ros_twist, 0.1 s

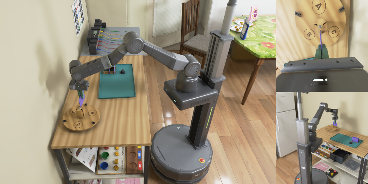R 765 -131 146, 1 0 -100, 89 -45 1, 2. Base. Camera 834 1045 1089, -29 -72 -63, -93 37 0

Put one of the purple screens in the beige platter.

twist: {linear: {x: 0.001, y: -0.005, z: -0.031}, angular: {x: 0.00, y: 0.00, z: 0.00}}
gripper: {position: 0.000}
cmd_vel: {linear: {x: 0.000, y: 0.000}, angular: {z: 0.00}}
